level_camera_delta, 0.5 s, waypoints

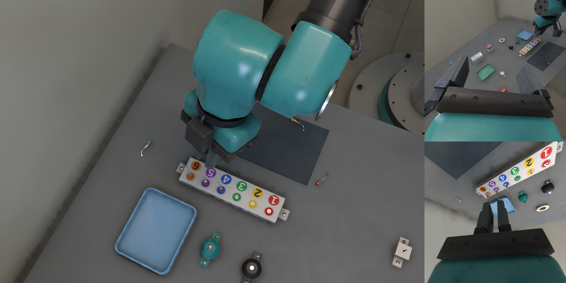R -32 558 219, -20 95 -22, 68 -3 -73, 12. L 374 363 175, -85 24 -47, -35 42 84, 94. Camera 656, -5 92 39, 100 6 0

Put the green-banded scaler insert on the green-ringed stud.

R401517540482489519521 L500500500
